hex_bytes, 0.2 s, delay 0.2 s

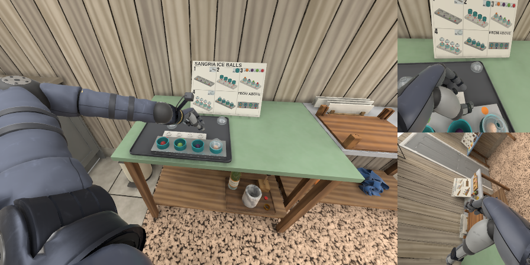R 502 19 23, 13 -7 99, 95 29 -10, 96, tips 15 -12 123, 21 106 124, 4 106 125, -13 107 122, -28 104 102. L 16 404 518, 67 74 2, 3 0 -100, 16, tips 15 -25 124, 15 -68 125, 6 -44 74, -10 -40 66, -21 -39 59. Base. Head 34 41. Camera 515, 0 65 76, 100 0 0

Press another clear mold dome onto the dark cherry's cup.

80080080080080080000080080080080080080080080080080080080080080080070561972585F807799D63800800800800800800800800800800800800800800800800800800800800
